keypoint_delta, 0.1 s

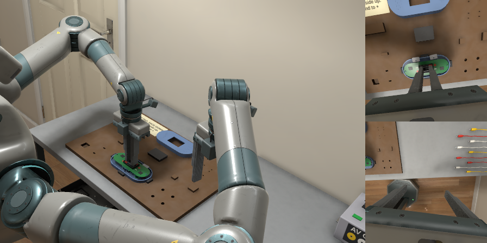R 119 667 745, 0 100 0, 59 0 -81, 128. L -116 890 1142, 0 100 0, 73 0 -68, 18. Base. Camera 945, 3 54 84, 100 -6 0

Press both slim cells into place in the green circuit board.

R501500501500500500500500500 L500504501497500501503500495 B500500500
